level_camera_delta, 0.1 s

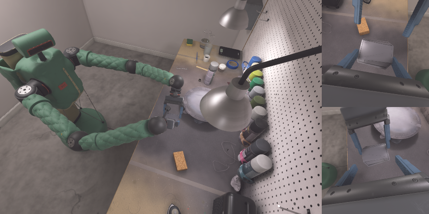R 82 798 508, 33 73 60, 94 -17 -30, 110. L 112 836 575, -9 72 -69, -94 17 29, 93. Camera 985, 4 80 61, 100 -5 0

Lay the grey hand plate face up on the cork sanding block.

R504509505500499500500 L500500500500500500490
